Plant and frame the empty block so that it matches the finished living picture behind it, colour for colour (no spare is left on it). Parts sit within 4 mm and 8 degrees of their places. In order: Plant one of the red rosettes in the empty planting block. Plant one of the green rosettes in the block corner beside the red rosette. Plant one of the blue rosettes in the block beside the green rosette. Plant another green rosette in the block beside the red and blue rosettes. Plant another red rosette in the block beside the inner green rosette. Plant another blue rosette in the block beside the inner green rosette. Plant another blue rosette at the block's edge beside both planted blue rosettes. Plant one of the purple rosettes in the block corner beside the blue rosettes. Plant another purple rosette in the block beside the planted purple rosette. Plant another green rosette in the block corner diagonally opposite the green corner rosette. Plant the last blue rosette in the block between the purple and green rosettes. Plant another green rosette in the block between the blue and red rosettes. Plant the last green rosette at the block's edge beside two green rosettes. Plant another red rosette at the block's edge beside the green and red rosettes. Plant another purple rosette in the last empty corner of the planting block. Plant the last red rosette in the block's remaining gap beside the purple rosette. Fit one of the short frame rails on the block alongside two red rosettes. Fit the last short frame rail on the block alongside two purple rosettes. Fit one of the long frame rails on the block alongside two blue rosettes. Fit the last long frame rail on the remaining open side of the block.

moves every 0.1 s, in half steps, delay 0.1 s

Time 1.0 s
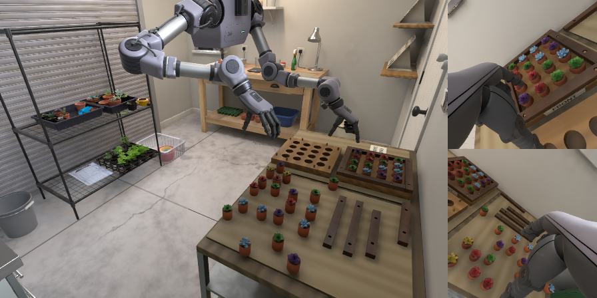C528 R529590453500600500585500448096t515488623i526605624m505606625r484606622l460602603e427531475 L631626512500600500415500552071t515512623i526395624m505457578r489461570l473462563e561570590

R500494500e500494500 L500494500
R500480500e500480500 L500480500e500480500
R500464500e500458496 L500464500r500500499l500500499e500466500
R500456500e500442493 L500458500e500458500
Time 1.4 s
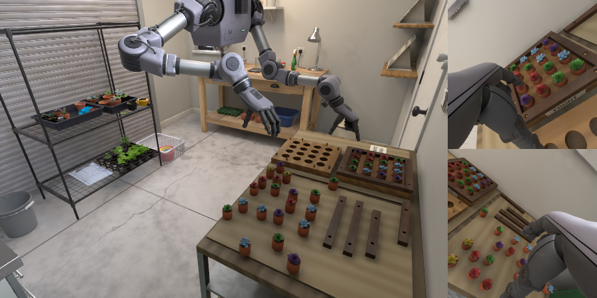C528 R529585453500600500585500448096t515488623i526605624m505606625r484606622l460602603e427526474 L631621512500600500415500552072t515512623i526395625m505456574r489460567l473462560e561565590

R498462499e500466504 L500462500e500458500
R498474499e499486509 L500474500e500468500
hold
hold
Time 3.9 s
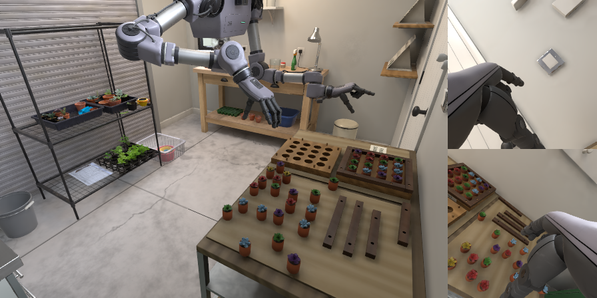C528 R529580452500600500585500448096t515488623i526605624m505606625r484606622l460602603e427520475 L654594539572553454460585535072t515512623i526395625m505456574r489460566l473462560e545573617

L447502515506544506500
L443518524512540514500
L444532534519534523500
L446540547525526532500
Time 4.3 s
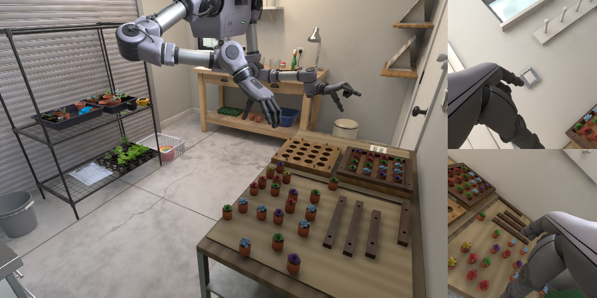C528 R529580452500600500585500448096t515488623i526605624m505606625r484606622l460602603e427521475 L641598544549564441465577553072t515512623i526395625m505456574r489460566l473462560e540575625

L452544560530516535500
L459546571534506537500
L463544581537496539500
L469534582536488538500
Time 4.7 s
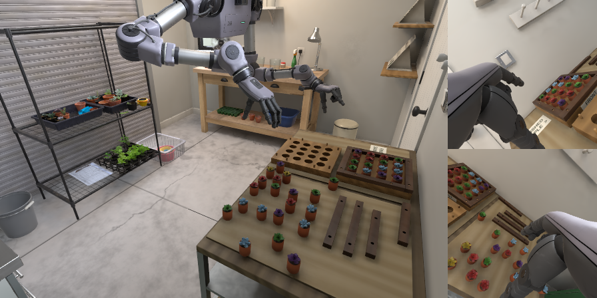C528 R529580452500600500585500448096t515488623i526605624m505606625r484606622l460602603e427521475 L630609560525587457451549572072t515512623i526395625m505456574r489460566l473462560e535575632

L475528588533480534500
L481520586532474529500
L483514583529472525500
L487506576525472520500
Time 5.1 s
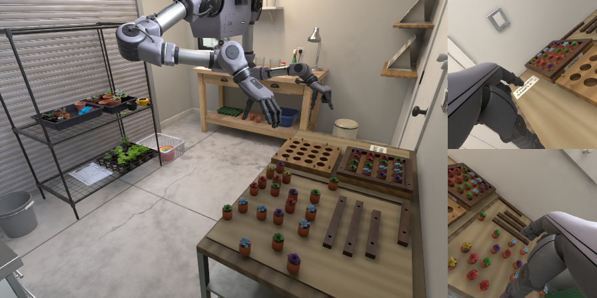C528 R529580452500600500585500448096t515488623i526605624m505606625r484606622l460602603e427521475 L625614580508598482430519569072t515512623i526395625m505456574r489460566l473462560e531575637

L489502568523472516500
L490498555519474511500
L493496543515480507500
L496498530510486503500
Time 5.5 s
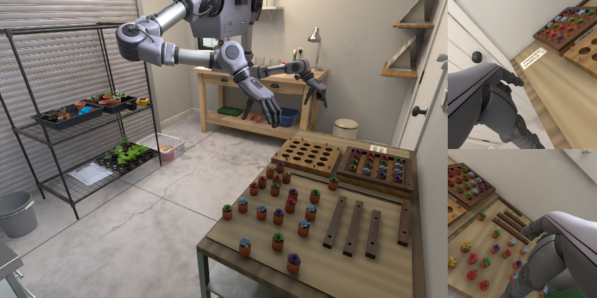C528 R529580452500600500585500448096t515488623i526605624m505606625r484606622l460602603e427521475 L622614593501600497417503556072t515512623i526395625m505456574r489460566l473462560e528575640

L498498520505490503500
L500498507503496502500
L500500500
hold
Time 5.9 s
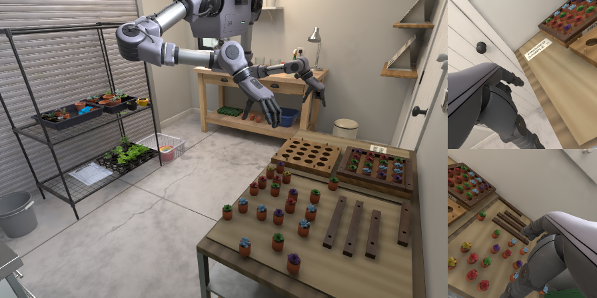C528 R529580452500600500585500448096t515488623i526605624m505606625r484606622l460602603e427521475 L622613596500600500415500552072t515512623i526395625m505456574r489460566l473462560e528575640

hold
R494510517 Lt500499500i500501500
R486520538 Lt500496501i500504501
R479532558 Lt500493501i499507501
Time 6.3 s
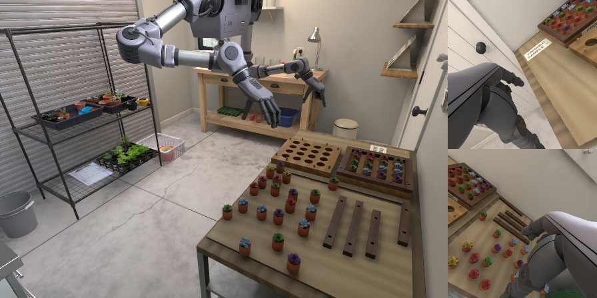C528 R528582457500600500585500448096t515488623i526605624m505606625r484606622l460602603e425526479 L622613596500600500415500552069t515511623i526397625m505456574r489460566l473462560e528575640

R476538570 L500498500t500491501i499509501
R473544580 Lt500489500i499510500
R471544578 Lt500489500i499510500
R471544578 Lt500489500i499511500
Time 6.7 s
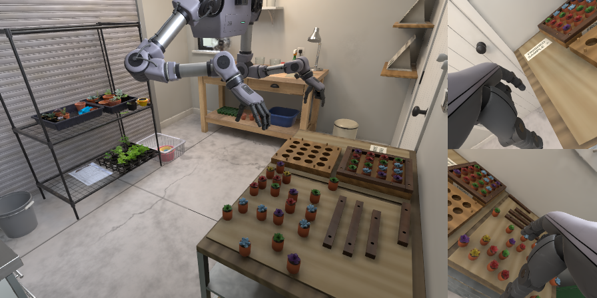C528 R522591473500600500585500448096t515488623i526605624m505606625r484606622l460602603e422548506 L622613596500600500415500552051t515498624i525409626m505456574r489460566l473462560e528575640

R472544581 Lt500489500i499511500
R473544580 Lt500489500i499511500
R475540572 Lt500494500i500503500
R481532554 Lt500485498i499513498m500500497r500500498l500500498
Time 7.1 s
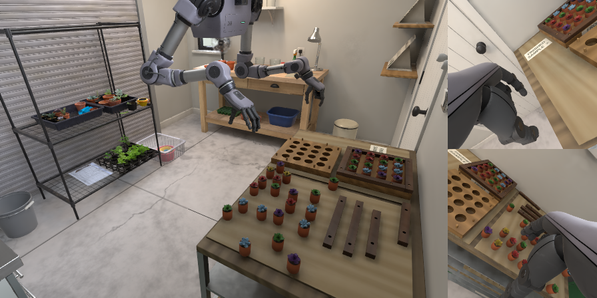C528 R516600490500600500585500448096t515488623i526605624m505606625r484606622l460602603e425558542 L622613596500600500415500552032t515486624i523421626m505456574r489460566l473462560e528575640

R486522538 Lt500501500i500502500m500501500r500499500l500501500
R493510519 Lt500500501i500501500m500500501r500500501l500500501
R499504506 Lt500504501r500500501l500500501
hold
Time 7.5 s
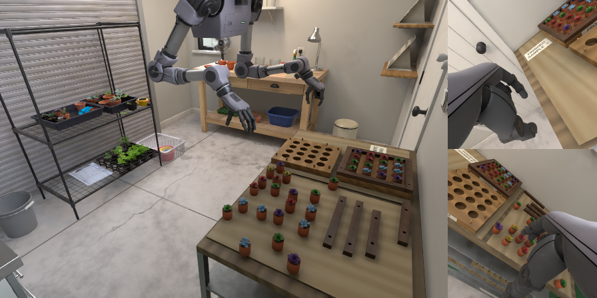C528 R515603495500600500585500448096t515488623i526605624m505606625r484606622l460602603e427558553 L622613596500600500415500552029t515484625i523424626m505457574r489460566l473463560e528575640

hold
hold
B501498495
B502494486
B503490476
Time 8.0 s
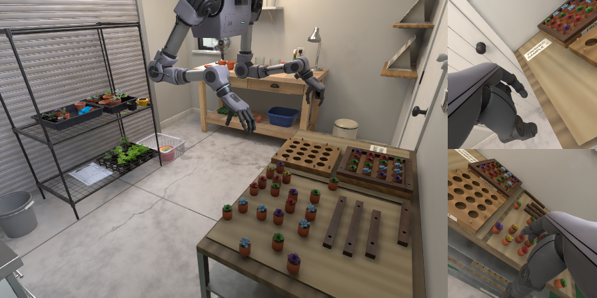C528 R514603495500600500585500447096t515488623i526605624m505606625r484606622l460602603e426558553 L622613594500600500415500553029t515484624i523423626m505456575r489460566l473463560e529575639

B504486466
B505483457
B505479449
B506476441
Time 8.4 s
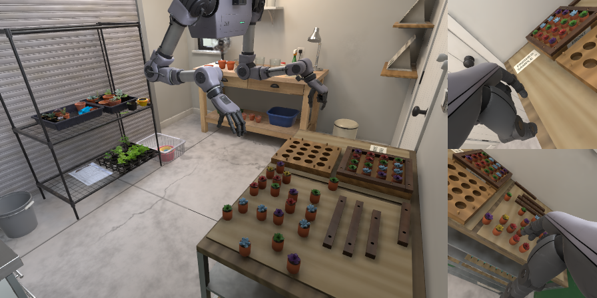C528 R501603487501600500578500438096t515488623i526605624m505606625r484606622l460602603e419558555 L620613574500600500422500563029t515484624i523423626m505456575r489460566l473463560e532575627

B507474436
B507472431
B507469426
L498502500498500500500 B508468424
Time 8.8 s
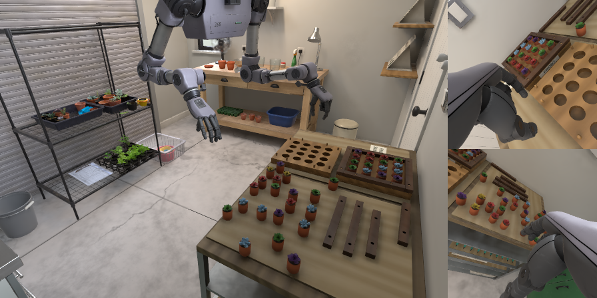C528 R475603476501600500564500423096t515488623i526605624m505606625r484606622l460602603e409558560 L609613537500600500436500577029t515484624i523423626m505456575r489460566l473463560e535575607

B508468420
B507468421
B507468423
L498500500500500500500 B508469425
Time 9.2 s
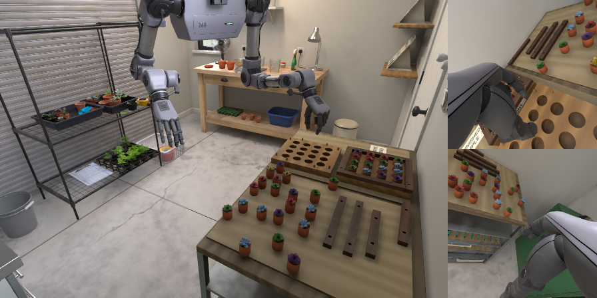C528 R442603471501600500543500410096t515488623i526605624m505606625r484606622l460602603e398558569 L587613498500600500457500590029t515484624i523423626m505456575r489460566l473463560e532575583

B507471429
B507473432
R500500502500500502500 L500500502 B506475438
B506477445
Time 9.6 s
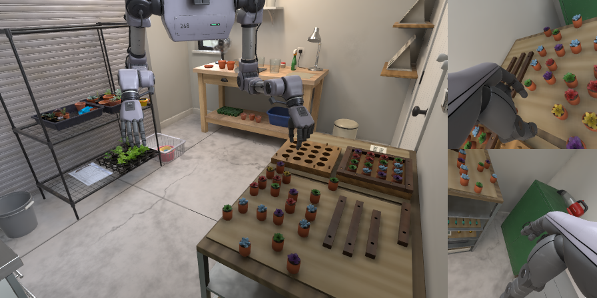C528 R413603474501600500523500403096t515488623i526605624m505606625r484606622l460602603e392558578 L560613468500600500477500597029t515484624i523423626m505456575r489460566l473463560e525575564

B505480451
B504484460
B504488469
B503492479
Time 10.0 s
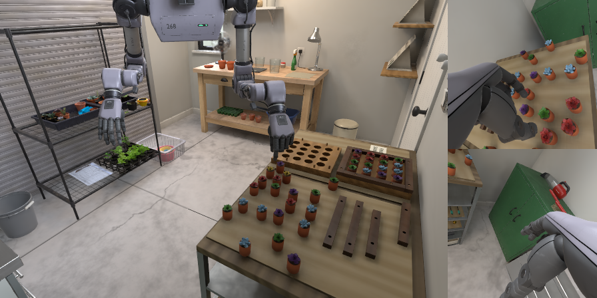C528 R395603479500600500509500400096t515488623i526605624m505606625r484606622l460602603e390558584 L540613452500600500491500600029t515484624i523423626m505456575r489460566l473463560e519575553

B501496490
hold
hold
hold
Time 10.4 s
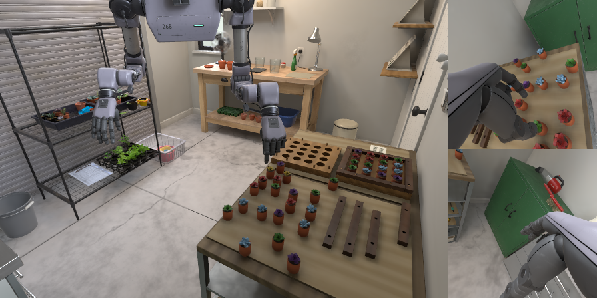C528 R392603480500600500506500400096t515488623i526605624m505606625r484606622l460602603e389558585 L536613450500600500494500600029t515484624i523423626m505456575r489460566l473463560e518575552

hold
hold
E506500
E524498
E552496
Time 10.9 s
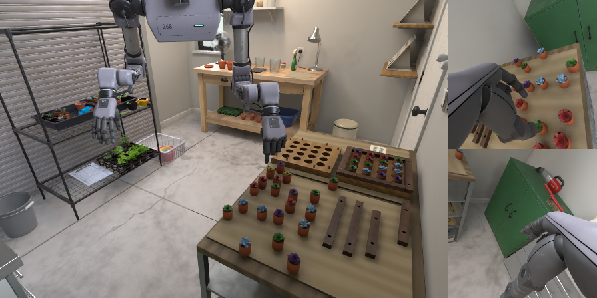C528 R392603480500600500506500400096t515488623i526605624m505606625r484606622l460602603e390558585 L536613450500600500494500600029t515484624i523423626m505456575r489460566l473463560e519575552

E583493
E611491
E635489
E651488
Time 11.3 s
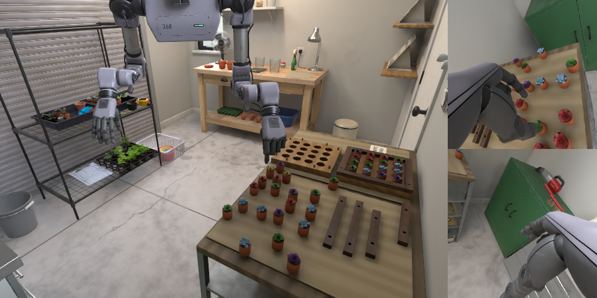C528 R392603480500600500506500400096t515488623i526605624m505606625r484606622l460602603e390558585 L536613450500600500494500600029t515484624i523423626m505456575r489460566l473463560e518575552

E658488
E656488
E645489
E626490
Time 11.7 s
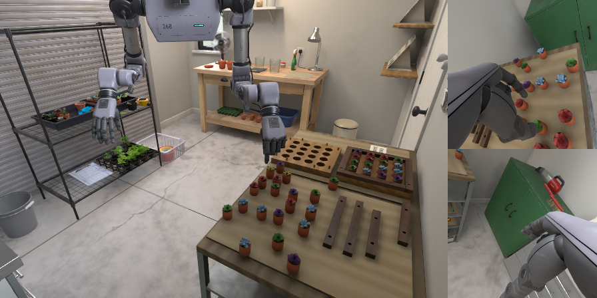C528 R392603480500600500506500400096t515488623i526605624m505606625r484606622l460602603e389558585 L536613450500600500494500600029t515484624i523423626m505456575r489460566l473463560e518575552

E600492
E569494
hold
hold
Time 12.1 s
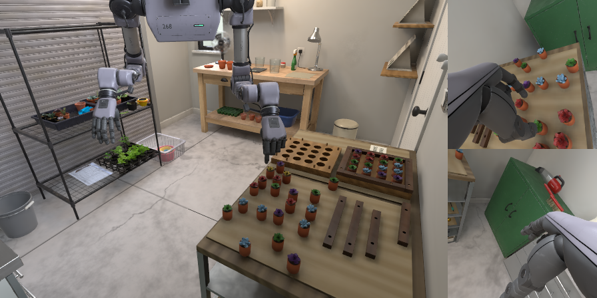C528 R392603480500600500506500400096t515488623i526605624m505606625r484606622l460602603e389558585 L536613450500600500494500600029t515484624i523423626m505456575r489460566l473463560e518575552

hold
hold
hold
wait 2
L504504494500490500500
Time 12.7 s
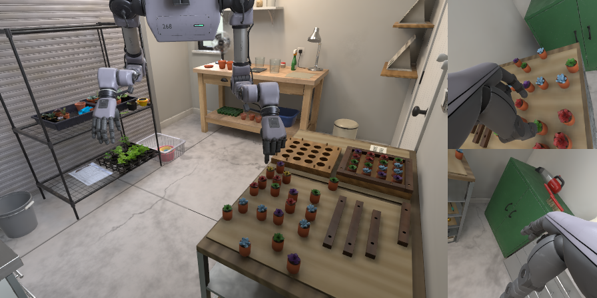C528 R392603480500600500506500400096t515488623i526605624m505606625r484606622l460602603e389558585 L536613450500600500494500600029t515484624i523423626m505456575r489460566l473463560e518575552

L510510488500480500500
L513516482500472500500
L518520478500466500500
L519522475500462500500
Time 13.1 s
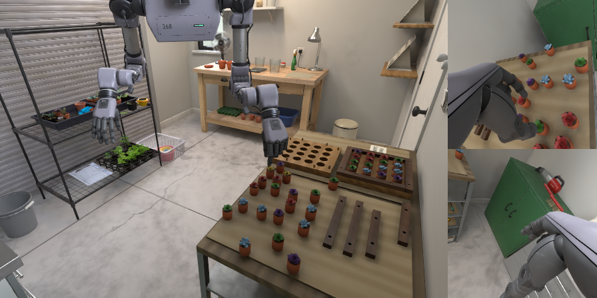C528 R392603480500600500506500400096t515488623i526605624m505606625r484606622l460602603e390558585 L538616447500600500477500597029t515484624i523423626m505456575r489460566l473463560e516575548

L517522476499464498500
L517522476499464498500
L517522476500462500500
L519520475500462500500
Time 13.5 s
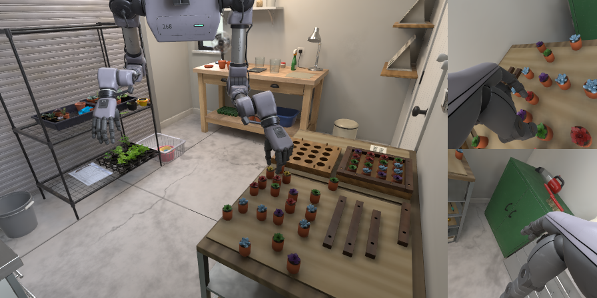C528 R392603480500600500506500400096t515488623i526605624m505606625r484606622l460602603e390558585 L542621441500600500451500587029t515484624i523423626m505456575r489460566l473463560e513575541

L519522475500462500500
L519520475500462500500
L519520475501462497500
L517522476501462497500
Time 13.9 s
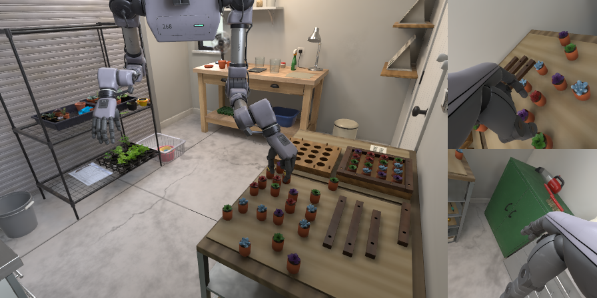C528 R392603480500600500506500400096t515488623i526605624m505606625r484606622l460602603e390558585 L547626436500600500428500569029t515484624i523423626m505456575r489460566l473463560e512575531

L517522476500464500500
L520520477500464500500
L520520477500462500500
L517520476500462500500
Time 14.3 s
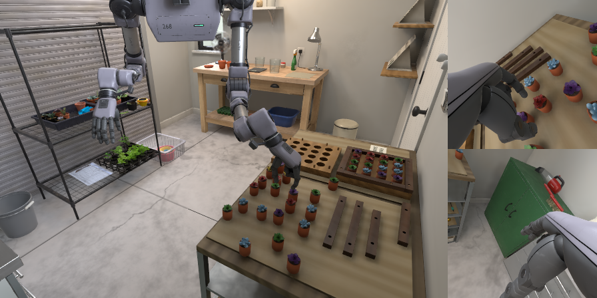C528 R392603480500600500506500400096t515488623i526605624m505606625r484606622l460602603e390558585 L551630430500600500411500546029t515484624i523423626m505456575r489460566l473463560e513572520

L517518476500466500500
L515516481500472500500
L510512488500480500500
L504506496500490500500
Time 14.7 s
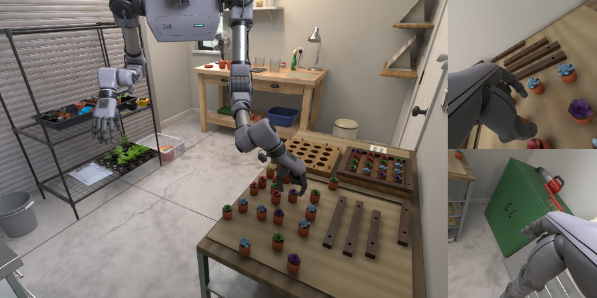C528 R392603480500600500506500400096t515488623i526605624m505606625r484606622l460602603e390558585 L554634426500600500403499523029t515484624i523423626m505456575r489460566l473463560e515569510

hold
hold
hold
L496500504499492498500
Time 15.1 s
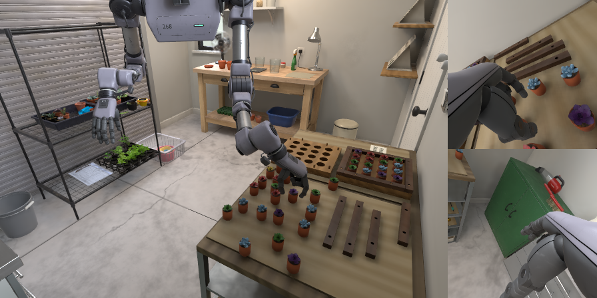C528 R392603480500600500506500400096t515488623i526605624m505606625r484606622l460602603e390558585 L555635425500600500402500521029t515484624i523423626m505456575r489460566l473463560e515569509

L491500509499482498500
L486500512500476500500
L485500514500470500500
L482500518500466500500
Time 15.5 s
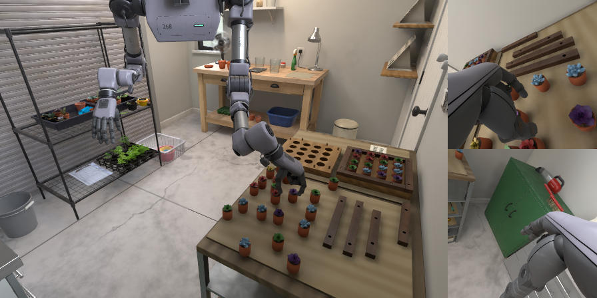C528 R392603480500600500506500400096t515488623i526605624m505606625r484606622l460602603e390558585 L552635428500600499400500503029t515484624i523423626m505456575r489460566l473463560e513568508

L483500520500464500500
L484500517502466499500
L482498518502466499500
L482500518501466502500
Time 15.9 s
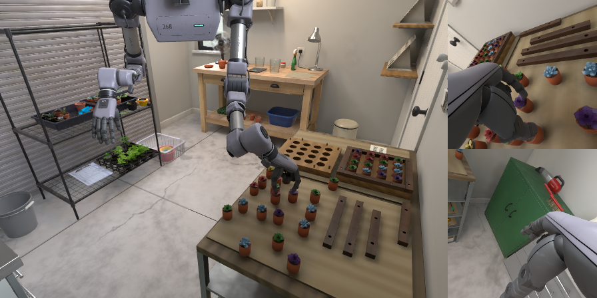C528 R392603480500600500506500400096t515488623i526605624m505606625r484606622l460602603e390558585 L548635432501600500403501476029t515484624i523423626m505456575r489460566l473463560e510566504

L482500518501466502500
L484500517500466500500
L484500517500468500500
L487500513502474499500
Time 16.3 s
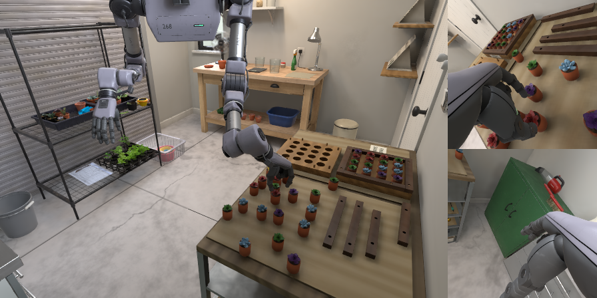C528 R392603480500600500506500400096t515488623i526605624m505606625r484606622l460602603e390558585 L544635436500600499412500452029t515484624i523423626m505456575r489460566l473463560e508565502

L491500509502482499500
L496500504
hold
hold
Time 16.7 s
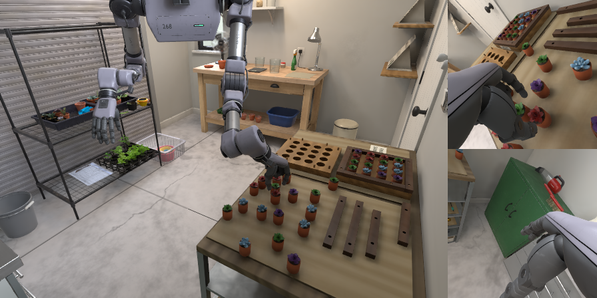C528 R392603480500600500506500400096t515488623i526605624m505606625r484606622l460602603e390558585 L543635437501600500416501445029t515484624i523423626m505456575r489460566l473463560e508564500

L500520500
L498542501499500503500t500497500i500502500
L498546501t500494500i500505500
L499542498t500490500i499508500
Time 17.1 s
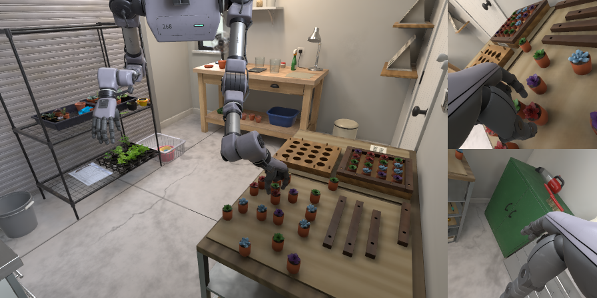C528 R392603480500600500506500400096t515488623i526605624m505606625r484606622l460602603e390558585 L543642437500600500416500445025t515481625i523425626m505456575r489460566l473463560e509562498

L499526498t500495500i499510500
Lt500496500i500505500
Lt500499500i500501500
Lt501494499i500504499m500500498r500500499l500500499
Lt501490498i500508498m500500497r500500497l500500497
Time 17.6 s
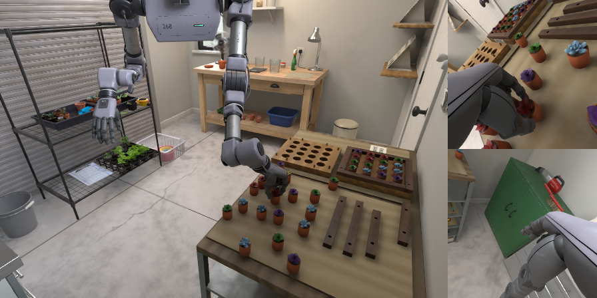C528 R392603480500600500506500400096t515488623i526605624m505606625r484606622l460602603e390558585 L543645437500600500416500445017t515476625i522431626m505456574r489460566l473463559e509561495

Lt501488497i499511497
L500496500m500500497r500500497
L500474500t501488498i499512497m500500497r500500497l500500498
L501448502m500500497l500500498
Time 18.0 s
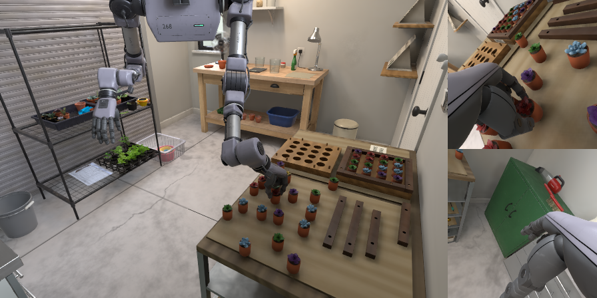C528 R392603480500600500506500400096t515488623i526605624m505606625r484606622l460602603e389558585 L543643437500600500416500445015t514474624i522432626m505456570r489460562l473463556e509562497

L507426510m500500497r500500497l500500498
L516416523500502500500t503488497m500500497r500500497l500500498
L537438551500504500500
L555476575502506499500m500500497r500499497l500499498
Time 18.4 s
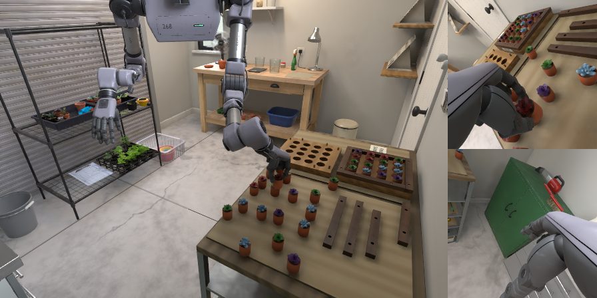C528 R392603479500600500506500400096t515488623i526605624m505606625r484606622l460602603e389558585 L547627443499600499415499447015t514474624i522432626m505456567r489460559l473463554e509568509

L564496589502506499500
L564500589502506499500m500500497l500499498
L562502585500508500500m500499498r500499499
L563504587500508500500
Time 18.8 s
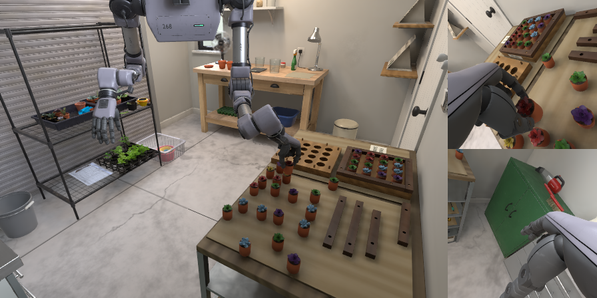C528 R392603480500600500506500400096t515488623i526605624m505606625r484606622l460602603e389558585 L561627462499600499413499451015t515474624i522432626m505456564r488459557l473461552e518574529

L564504589502506499500m500499499r500498499l500499499
L563504587502506499500
L562502585500506500500
L564502589500506500500
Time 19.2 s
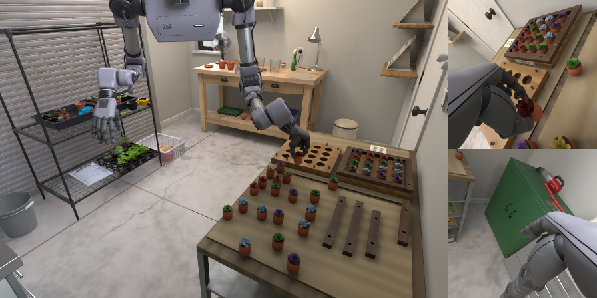C528 R392603480500600500506500400096t515488623i526605624m505606625r484606622l460602603e389558585 L575627482499600500410499456016t515474624i522432626m505455563r488457556l472461551e532574550

L562504585500506500500
L563504587502508499500
L561502588502508499500
L561502588500506500500
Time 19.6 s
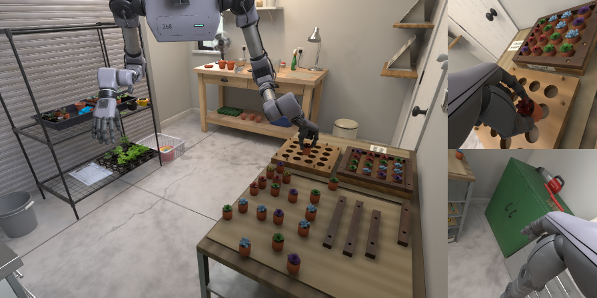C528 R392603480500600500506500400096t515488623i526605624m505606625r484606622l460602603e389558585 L589628501500600500408500461016t515474624i522432626m505455563r488457555l472461551e549564570

L564502589500506500500
L562502585500506500500
L562502585500506500500
L561502583500508500500
